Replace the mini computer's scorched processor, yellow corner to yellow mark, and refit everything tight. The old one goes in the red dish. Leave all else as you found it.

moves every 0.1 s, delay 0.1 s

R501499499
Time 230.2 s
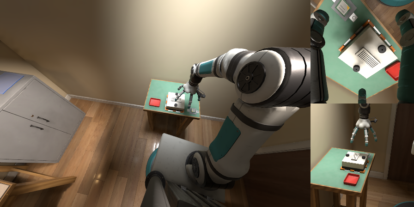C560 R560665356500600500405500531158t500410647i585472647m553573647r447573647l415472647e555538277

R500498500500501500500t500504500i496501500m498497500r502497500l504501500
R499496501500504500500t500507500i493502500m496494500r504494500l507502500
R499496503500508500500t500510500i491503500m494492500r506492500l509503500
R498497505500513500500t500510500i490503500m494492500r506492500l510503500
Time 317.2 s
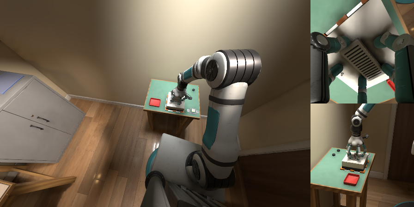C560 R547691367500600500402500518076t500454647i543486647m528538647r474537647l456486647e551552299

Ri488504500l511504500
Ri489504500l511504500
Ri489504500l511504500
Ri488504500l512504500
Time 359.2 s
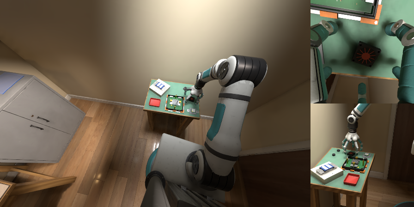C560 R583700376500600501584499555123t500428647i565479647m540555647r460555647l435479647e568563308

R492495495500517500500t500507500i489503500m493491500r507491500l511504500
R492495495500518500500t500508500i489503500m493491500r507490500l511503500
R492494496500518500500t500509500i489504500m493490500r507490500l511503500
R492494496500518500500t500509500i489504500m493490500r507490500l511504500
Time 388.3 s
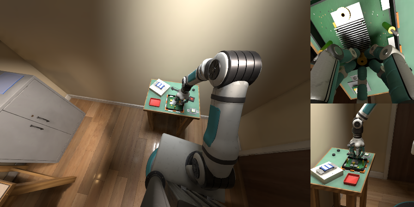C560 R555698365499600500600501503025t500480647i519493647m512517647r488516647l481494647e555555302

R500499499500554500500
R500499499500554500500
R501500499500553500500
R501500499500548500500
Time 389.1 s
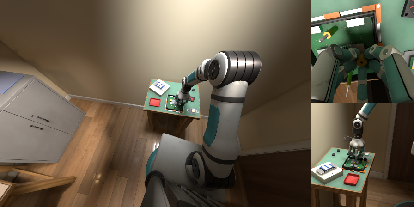C560 R555698365499600500525500403024t500480647i519494647m512516647r488516647l481494647e555555302

Rt500506500i494502500m496495500r503496500l506502500
R501499498500494500500t500501500i494502500m496495500r503496500l501500500
R501499498500483500500t500503498i495502497m497496497r503496498l505501497
R501500498500469500500t500507496i491503494m495492494r505493495l510503494
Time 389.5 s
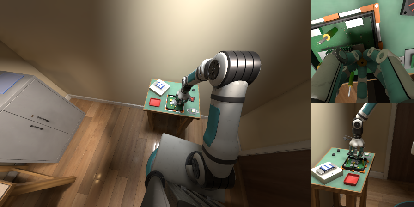C560 R555698365500600500526500403015t500485648i514495648m509513648r491513648l485495648e554555302

R500500499500456500500t500511494i488504491m493489491r508490492l514506491
R500499499500449500500t500510494
R501499499501447500500m494489493r507491493
R501499499501447500500t500509495l512504493
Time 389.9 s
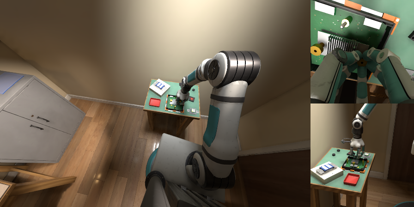C560 R555698365500600500568500427013t500486647i513495647m508512647r491511647l486495647e554555302

R501499498500446500500
R501499499500446500500
R501499499500446500500
R501499499500447500500
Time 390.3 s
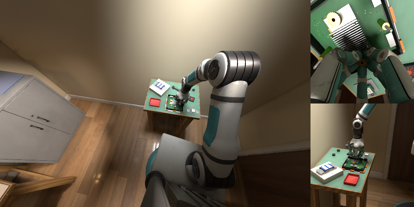C560 R555698365500600500600500506013t500486646i513495646m508512647r492511646l486496647e554555302

R501499499500447500500
R501499499500446500500
R501499499500446500500
R501499499500446500500
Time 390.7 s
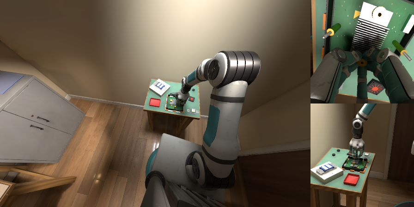C560 R555698365500600500573500568013t500486647i514495646m508512647r492511646l486496646e554555302

R501499499500447500500
R501499499500447500500
R501499499500446500500
R501499499501446500500
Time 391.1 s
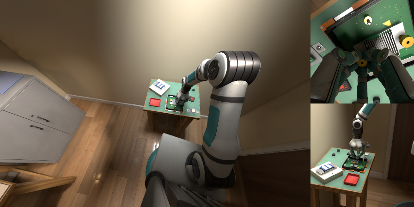C560 R555698365500600500494500600013t500486647i514495646m508512647r492511646l486496646e555555302

R501499499501446500500
R501499499500446500500
R501499499500446500500
R501499499500447500500
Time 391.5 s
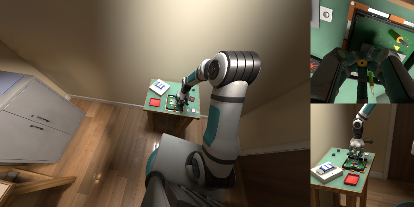C560 R555698365500600500425500566013t500486646i514495646m508512647r492512646l486496646e555555302

R501499499500447500500
R500499499500446500500
R500499499501446500500
R501499499501446500500
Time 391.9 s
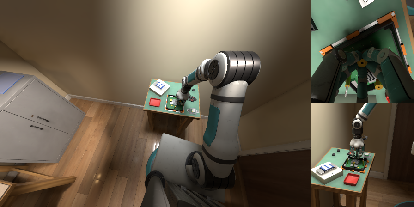C560 R555698365500600500400500493013t500486646i514495646m508512647r492512646l486496646e555555302

R501499499500447500500m494488492r506491494
R501499499500447500500
R501499499500449500500t500506497i492502496m496492495r504494496l508502496
R501499499501458500500t500501499i498501499m499498499r501499499l502501499
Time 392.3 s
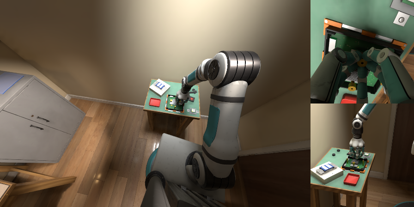C560 R555698365500600500434500425013t500486646i513495646m508512646r492512646l486496646e555555302

R500498499501471500500t500499500i501500500m500501500r500501500l499500500
R500497498500485500500
R500497499t500499500i501499500m501500500r500501500
R501497499m501500500r499501500l499500500
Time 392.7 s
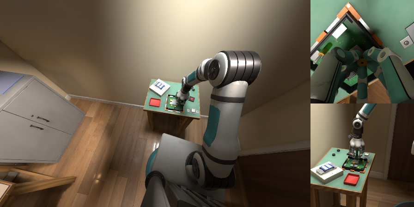C560 R555698365500600500474500403016t500484647i515495647m509514647r491513647l484495647e554555302

Rt500497499i503499499m503503499r498503499l497499499
Rl496499499
Rt500497500i503499500m502503500l497499500
R500499499500504500500r499501501
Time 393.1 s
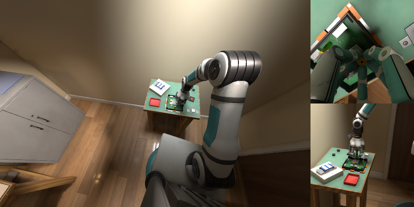C560 R555698365500600500475500403021t500482646i517494646m511515646r489515646l482495646e554555302

R500499499500513500500
R500499499500525500500t500499500
R501499499500539500500i501500500
R501499499500549500500
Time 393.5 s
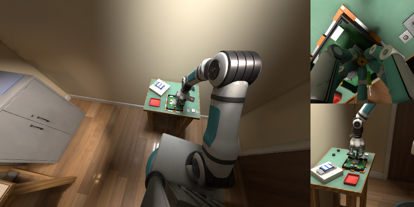C560 R555698365500600500456500410024t500480646i518494646m512517647r488516647l480494647e554555302

R501499499500553500500
R500499499500553500500
R500499498500553500500
R500499498500553500500
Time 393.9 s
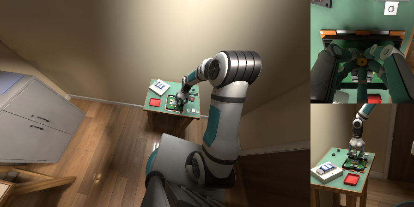C560 R555698365500600500407500463025t500480646i519494646m512517647r488516647l480494647e554555302

R501499499500554500500
R501499499500554500500
R501499499500553500500
R500499499500553500500
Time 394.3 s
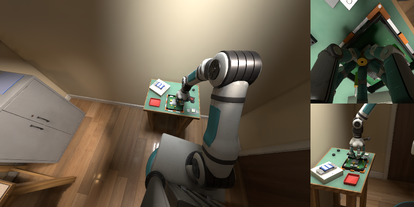C560 R555698365500600500408500540025t500480646i519494646m512517647r488516647l480494647e554555302

R500499499500553500500
R501499499500553500500
R501499499500554500500
R501499499500554500500
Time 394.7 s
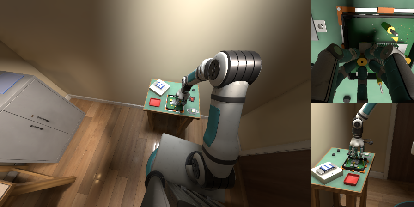C560 R555698365500600500463500593025t500480646i519494646m512517647r488516647l480494647e554555302

R500499499500553500500
R500499499500553500500
R500499499500553500500
R501499499500553500500
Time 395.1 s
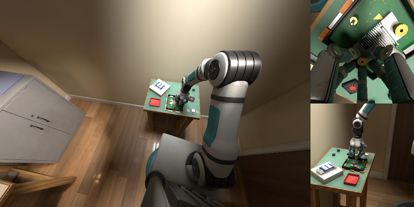C560 R555698365500600500530500595025t500480646i519494646m512517647r488516647l480494647e554555302

R501499499501554500500
R501499499501554500500
R500499498500553500500
R500499498500553501500
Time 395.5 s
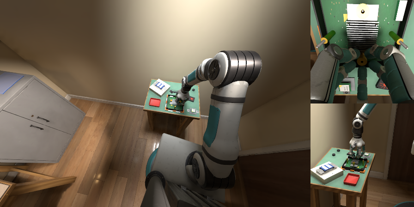C560 R555698365500600500589500545025t500480646i519494646m512517647r488516647l480494647e554555302

R501499499500553500500
R501499499500553500500
R500500499500554500500
R500500499500551500500
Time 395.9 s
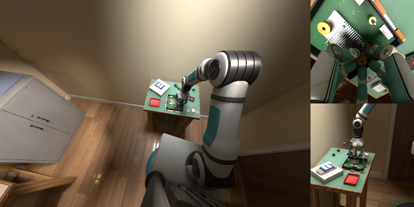C560 R555698365500600500592500461025t500480646i519494646m512517647r488516647l480494647e554555302

R501501499500540500500
R501501499500528500500t500502500i498500500m499498500r501498500l503500500
R501500499500514500500t500504500i496501500m497496500r503496500l505501500
Rt500504500m497495500r503496500l505501500
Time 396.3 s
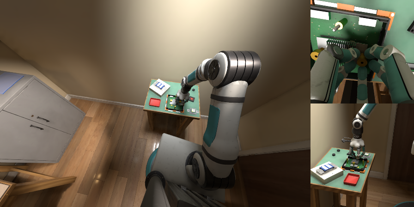C560 R555698365500600500553500415024t500480646i519494646m512517647r489516647l481494647e554555302

Rt500505500i496502500m497495500r503496500l505502500
R500499499501497500500t500505500i495502500m497495500r503495500l505502500
R500499499501487500500t500499500m499499499r500499499l501500499
R501499499500474500500t500502499i497500499m497496498r502496498l504501498
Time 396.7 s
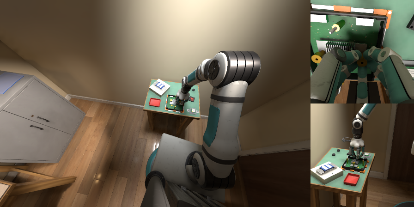C560 R555698365500600500551500414015t500485647i515495647m509513648r491513648l485495648e554555302

R501500499500461500500t500505497i493502495m495492495r505493495l508503495
R500500499500451500500t500509496i489503493m493489493r508490493l513505493
R500499498500447500500t500509495i488503493m493488492r509489492l514506492
R500499499500447500500l513506492
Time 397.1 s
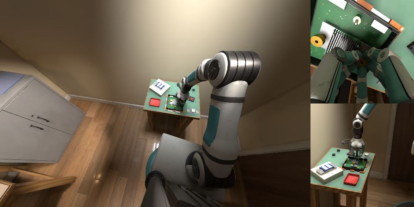C560 R555698365500600500588500452013t500485646i514496646m508512647r491512647l486495647e554555302

R501499499500447500500l512506493
R501499499500447500500
R500499499500447500500
R500499499500446501500
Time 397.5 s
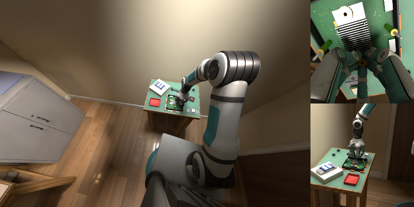C560 R555698365500600500596500528013t500485646i514496646m508511647r492512646l487495647e554555302

R501499499500446501500
R501499499500447500500
R500499498501447500500
R500499498501446500500
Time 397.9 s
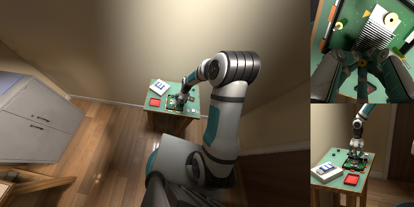C560 R555698365500600500548500587013t500485646i514496646m508511647r492512646l487495647e554555302

R501499498500446500500
R501499499500447500500
R501499499500447500500
R501499499500446500500i488502493r506489494l512506493
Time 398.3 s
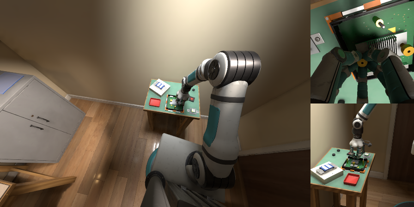C560 R555698365500600500482500598013t500486646i514496646m508511647r492512646l487495647e555555302

R501499498500446500500
R501499498500447500500
R501499499501447500500
R501499499501447500500
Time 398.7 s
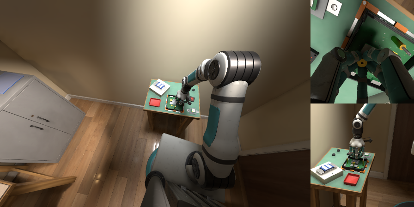C560 R555698365499600500412500548013t500486646i514496646m508512647r492512647l486495647e555555302

R500499499500446500500
R500499499500446499500
R501499499500447500500
R501499499500447500500
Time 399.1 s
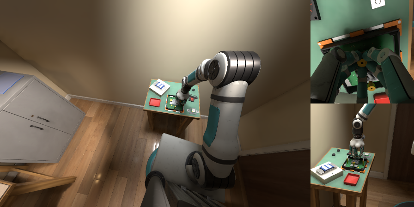C560 R555698365500600500404500472013t500486646i514496646m508511647r492512647l486496647e554555302

R501499499501447500500
R500499499501450500500
R501499499500459500500
R501499499500472500500
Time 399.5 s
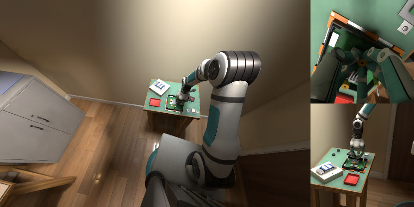C560 R555698365500600500450500413013t500486646i514495646m508511647r492512647l486496647e554555302

R501498499500486500500
R500497499
R500496499
R501496499
